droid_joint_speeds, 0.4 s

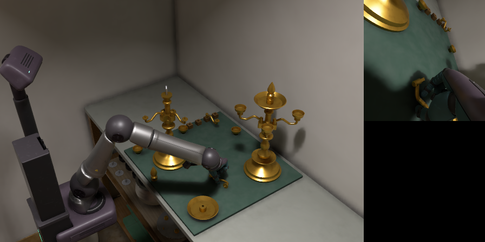R joints 43 32 11 85 37 55 -111, 558 -224 28, 18 -16 -97, 61 79 -2, 9, tips 15 30 124, 16 64 125, 6 44 74, -10 40 66, -21 39 59. Torso joints 533. Base. Camera -218 -1239 1258, 42 69 -59, 85 -53 -3

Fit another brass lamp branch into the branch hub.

[0.31, -0.22, 0.35, 0.57, 0.67, -0.73, -1.08, 0.91, 0.000, 0.000, 0.000, 0.000, 0.000, 0.000, 0.000, 0.000, 0.000, 0.000, 0.000, 0.000, 0.000, 0.000, 0.000, 0.000, 0.000, 0.000, 0.000]
